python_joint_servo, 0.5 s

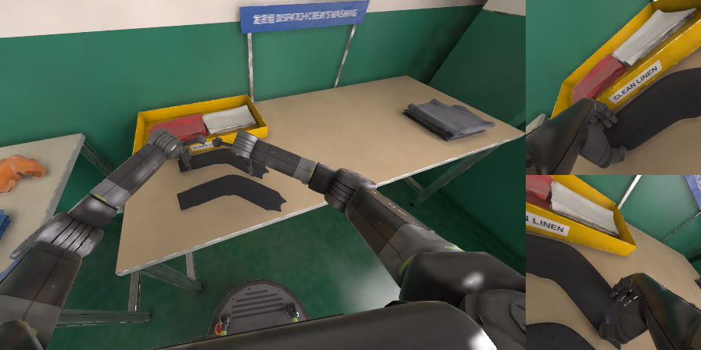R joints 62 10 -67 77 20 -91 79, 584 -42 24, 0 0 -100, 92 -40 0, 50, tips 15 14 125, 21 80 126, 4 79 126, -13 79 121, -28 82 109. L joints 57 30 -54 77 27 -71 51, 637 224 22, 3 1 -100, -98 -22 -3, 44, tips 15 -17 125, 21 -76 125, 4 -76 126, -13 -77 122, -27 -79 109. Torso joints 276. Base. Head -8 48. Camera 98 -10 560, 62 -9 -78, -14 -99 1
right.servo_j([1.081, 0.177, -1.170, 1.344, 0.346, -1.587, 1.382])
right.gripper.move(0.050)
right.move_thumb(0.015, 0.014, 0.125)
right.move_index(0.021, 0.080, 0.126)
right.move_middle(0.004, 0.079, 0.126)
right.move_ring(-0.013, 0.079, 0.121)
right.move_little(-0.028, 0.082, 0.109)
left.servo_j([0.996, 0.530, -0.950, 1.351, 0.472, -1.231, 0.895])
left.gripper.move(0.044)
left.move_thumb(0.015, -0.017, 0.125)
left.move_index(0.021, -0.076, 0.125)
left.move_middle(0.004, -0.076, 0.126)
left.move_ring(-0.013, -0.077, 0.122)
left.move_little(-0.027, -0.079, 0.109)
torso.move(0.276)
base.move(0.000, 0.000, 0.000)
head.move(-0.139, 0.837)

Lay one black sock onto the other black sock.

right.servo_j([1.066, 0.174, -1.176, 1.326, 0.333, -1.564, 1.388])
right.move_thumb(0.015, 0.014, 0.124)
right.move_ring(-0.013, 0.080, 0.121)
right.move_little(-0.027, 0.082, 0.110)
left.servo_j([0.982, 0.526, -0.953, 1.335, 0.461, -1.207, 0.898])
left.move_ring(-0.013, -0.076, 0.122)
left.move_little(-0.028, -0.079, 0.109)
